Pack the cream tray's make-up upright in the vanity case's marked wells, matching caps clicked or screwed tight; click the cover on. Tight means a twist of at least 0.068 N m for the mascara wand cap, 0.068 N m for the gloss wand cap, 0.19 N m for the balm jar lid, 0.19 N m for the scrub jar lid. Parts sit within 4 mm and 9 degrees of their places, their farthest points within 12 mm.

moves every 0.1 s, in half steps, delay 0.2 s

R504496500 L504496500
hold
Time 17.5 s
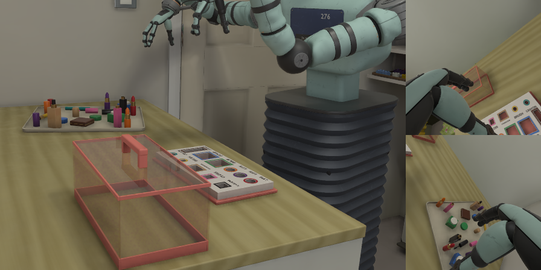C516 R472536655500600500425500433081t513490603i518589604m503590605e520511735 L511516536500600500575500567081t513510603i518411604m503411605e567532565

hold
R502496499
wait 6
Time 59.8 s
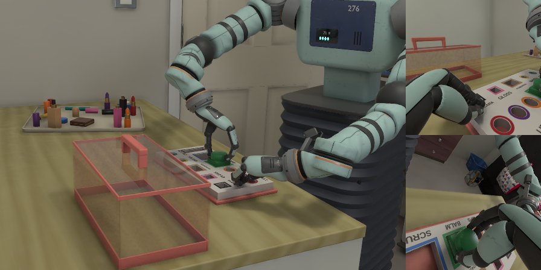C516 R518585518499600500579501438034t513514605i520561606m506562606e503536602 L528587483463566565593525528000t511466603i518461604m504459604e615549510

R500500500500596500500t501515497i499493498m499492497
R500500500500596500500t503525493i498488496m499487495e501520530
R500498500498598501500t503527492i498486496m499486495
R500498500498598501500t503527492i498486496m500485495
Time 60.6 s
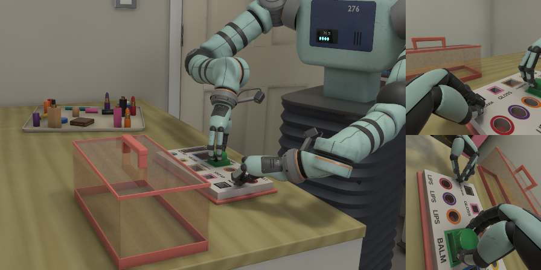C516 R518586518501600500447500415031t511517604i521559605m506561605e508548609 L528587483463566565593525528000t510466603i518461604m504459604e615549510

R499498503501590502500
R499498503501556502500t509527492
Rt514526492i497488497m498484494
R497498508501506502500t518526492m497483494
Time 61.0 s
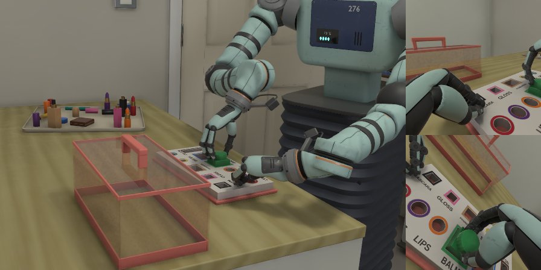C516 R518586517500600499409500459029t502518603i521557605m507562606e523556599 L528587483463566565593525528000t510466603i518461604m504459604e615549510

hold
Rt520526492
R498498505502498499500
R496498506502478499500t521527491i496488496m497482493
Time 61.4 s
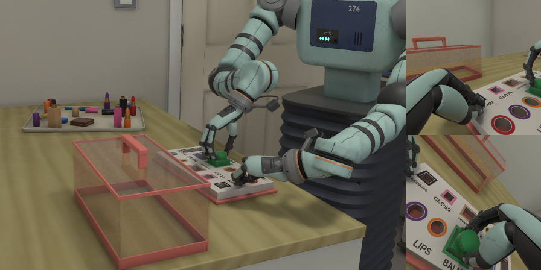C516 R518585517499600499408499460029t503518603i522557605m507562606e523556599 L528587483463566565593525528000t510466603i518461604m504459604e615549510

R495498504502458499500
R497498503502468499500t520527491i496487496
Rm499484494
hold
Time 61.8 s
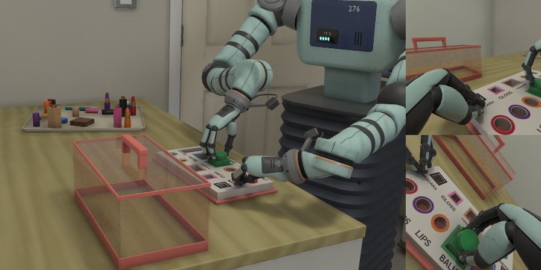C516 R518585518500600500419500441030t510517604i521559605m505561606e517553603 L528587483463566565593525528000t510466603i518461605m504459604e615549510

hold
R499498503500500500500t508515497i498493498m499492497
Rt499500500i500499500m499500500
Rt500499500i500501500m500501500 L504506505
R498498501500504500500t501499500i500501500m500501500
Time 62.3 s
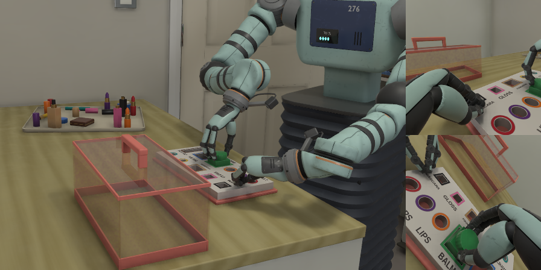C516 R518585518500600500421500439031t510517604i521559605m506561606e516553604 L528587483463566565593525528000t510466603i518461605m504459604e615549510

R498498501500504500500t502499500i499502500m500502500
R501496502t502498500i500503500m500503500 L504502505
R501490502t503493500i499509500m500508500 L504486505
R500480500t503492500i499509500 L502464506
